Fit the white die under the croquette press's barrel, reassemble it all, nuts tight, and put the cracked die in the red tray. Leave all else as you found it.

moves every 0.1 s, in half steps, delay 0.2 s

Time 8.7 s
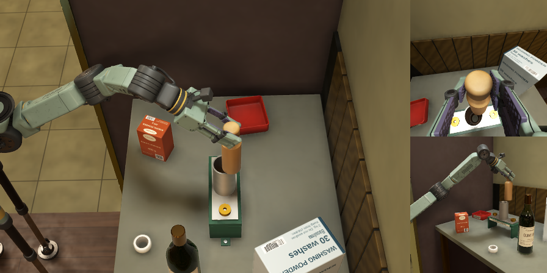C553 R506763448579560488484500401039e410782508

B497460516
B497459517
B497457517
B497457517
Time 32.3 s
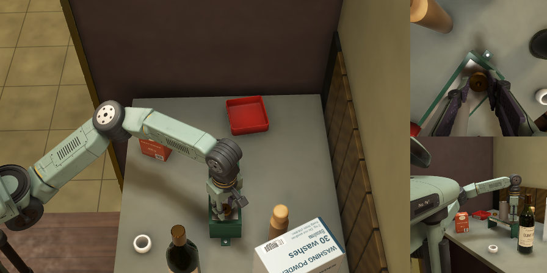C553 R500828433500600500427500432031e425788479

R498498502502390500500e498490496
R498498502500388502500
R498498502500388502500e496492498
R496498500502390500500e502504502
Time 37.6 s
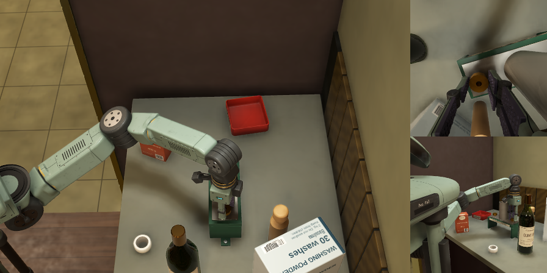C553 R500828433500600500524500597033e428796480

R500500500500402500500
R500500500500398500500
R502500500500398500500
R502500500500400500500
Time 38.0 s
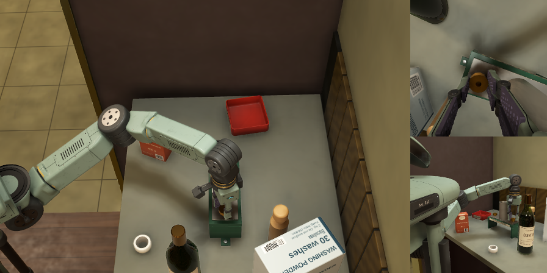C553 R500828433500600500456500590031e428793480

R502500500500400500500
R500500502500398500500
R500500502500400500500
R500498502500400500500
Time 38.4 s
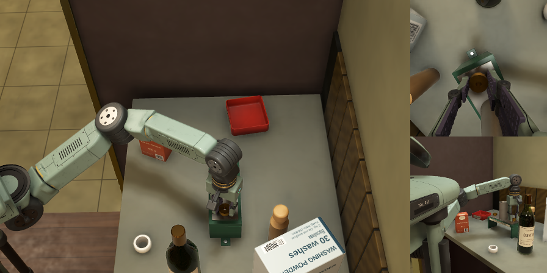C553 R500828433500600500406500535031e426790479

R500498502500400500500
R500496502500400500500
R500496502500404500500
R500494502500418500500
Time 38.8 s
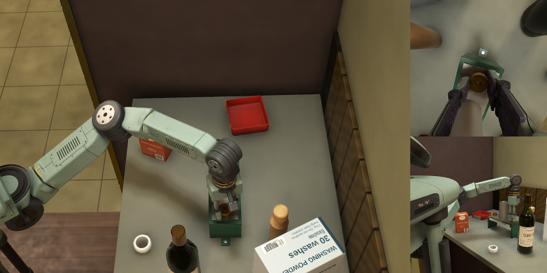C553 R500828433500600500408500462031e425787479

R500494502500442500500
R498492502500470500500
R498492502500490500500
hold
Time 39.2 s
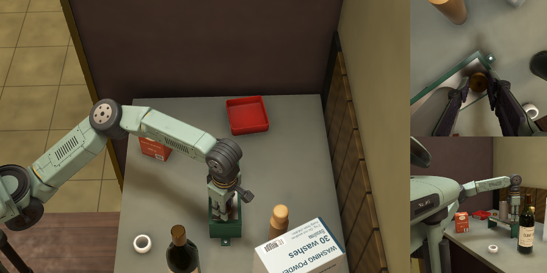C553 R500828433500600500445500417031e424784478

hold
R498492502500480500500
R498492502500454500500e500500500
R498492502500426500500e504510504
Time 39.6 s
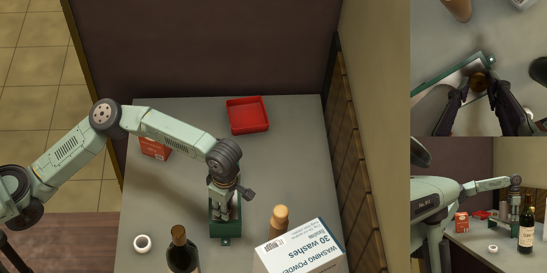C553 R500828433500600500449500414031e424784478

R498492502500404500500e502500500
R498492502500392500500e500498498
R498492502500392500500e502502500
R498492502500412500500
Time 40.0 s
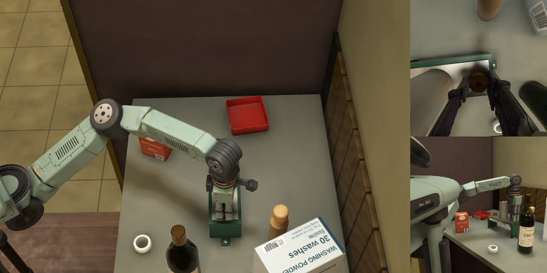C553 R500828433500600500498500400031e424785479

R498490500500436500500
R498494500500466500500
hold
hold
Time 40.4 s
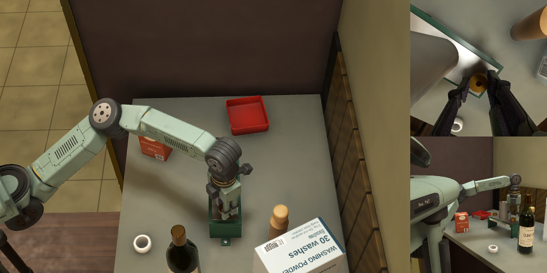C553 R500826433500600500559499419031e424784478

hold
R498488500
R498476500500506502500
R494464500500518500500
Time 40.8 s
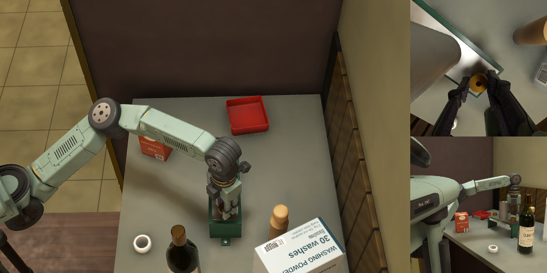C553 R500826433500600500563499422031e423784478

R488462501500528500500
R476472502500532500500
R466486504500536500500
R458502505500536500500
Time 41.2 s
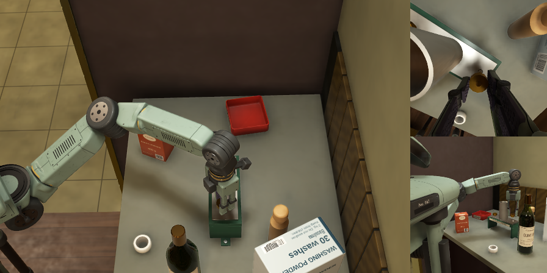C553 R498819433500600500550500414031e423782477

R452514505500536502500
R448524506500534502500
R444530506500536500500
R444534506500536500500
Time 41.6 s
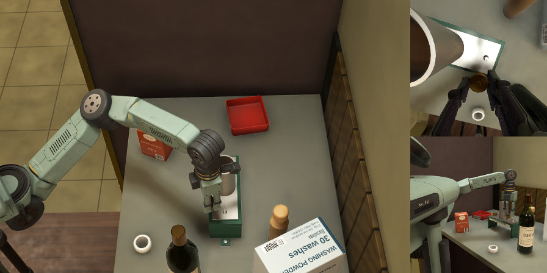C553 R488820434500600500525500403031e418781484

R448538506500536502500
R452544505500536502500
R458548505500534502500
R464552505498536502500
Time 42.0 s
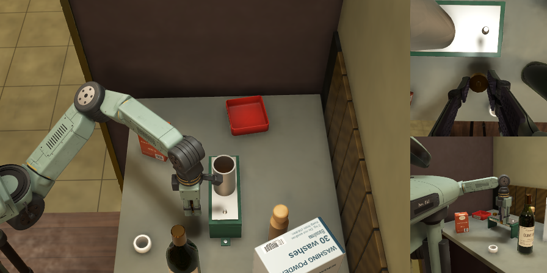C553 R477828436501600500498500400031e411784494

R470554502498536500500
R478556502500536500500
R484560503500534500500
R492554501500528500500
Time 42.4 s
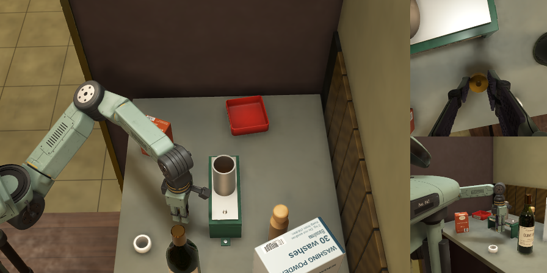C553 R469840436500600500472500404031e408791501

R496544500500520500500
R498530500500510500500
R500522500
R500512500
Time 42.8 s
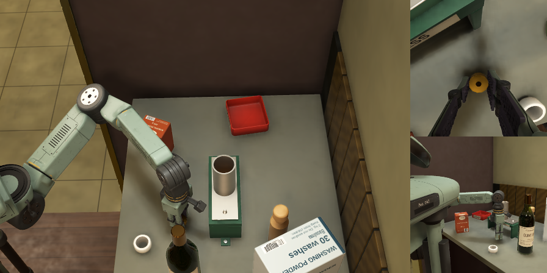C553 R468851437500600500454500411031e408798504

hold
hold
R500500500500500500510
hold
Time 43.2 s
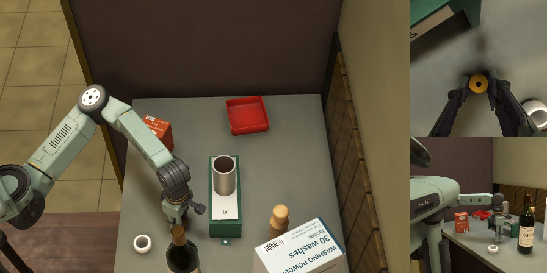C553 R468853437500600500454500411031e408800505

hold
hold
hold
hold
